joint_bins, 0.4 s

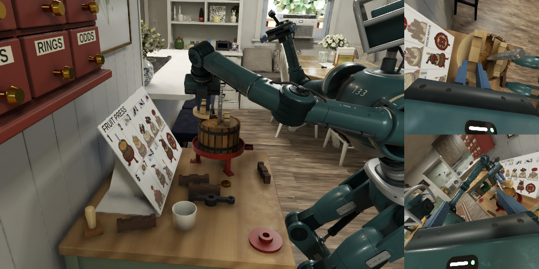R joints 38 64 27 104 -41 86 4, 325 -323 446, 30 95 -7, 86 -30 -41, 110. L joints 99 8 -75 46 -74 91 -48, 590 -4 234, -1 -45 -89, -100 0 1, 19. Torso joints 269. Base. Camera 520 965 550, 7 -92 -40, -100 -8 2

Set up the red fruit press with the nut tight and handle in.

128 128 128 128 128 128 128 255 125 135 128 146 127 122 137 1 128 128 128 128
